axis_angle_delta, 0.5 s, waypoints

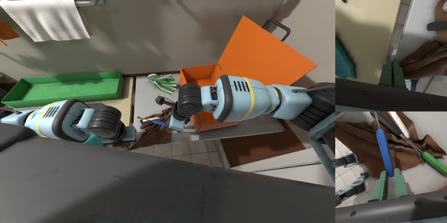R 399 32 851, 3 25 -97, 100 -4 2, 14. L 297 211 814, 0 1 -100, 28 -96 -1, 2. Base. Head 9 57. Camera 179 11 1307, 53 9 -84, 16 -99 0

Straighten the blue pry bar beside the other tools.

right position: -2.6 1.1 -2.4; rotation: 0.33 0.06 -0.94 7.0; gripper: 0.0
left position: 0.0 0.0 0.0; gripper: 0.1
base: 0.0 0.0 0.0
head: -0.1 0.0
